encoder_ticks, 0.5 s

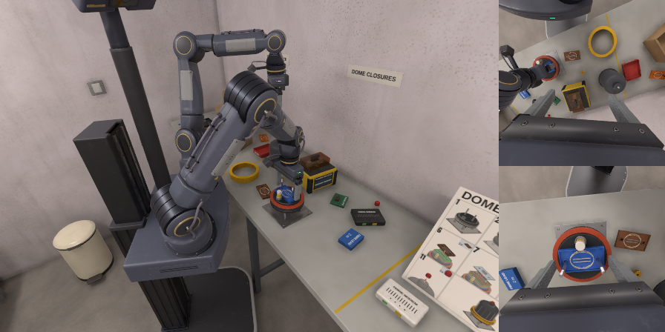R joints -29 45 8 99 -28 53 30, 405 24 968, -2 -1 -100, -43 90 0, 100. L joints -28 7 -12 87 -18 91 16, 398 211 1229, 0 0 -100, 1 100 0, 102. Torso joints 573. Base. Camera 233 -689 1548, 4 84 -54, 99 -9 -7
1722,2563,2134,3178,1734,2645,2384,100,1725,2129,1906,3041,1847,3089,2225,102,573,0,0,2048

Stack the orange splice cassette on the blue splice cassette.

1765,2438,2147,3200,1763,2732,2308,100,1892,2130,1818,3024,1841,3040,1826,60,573,0,0,2048
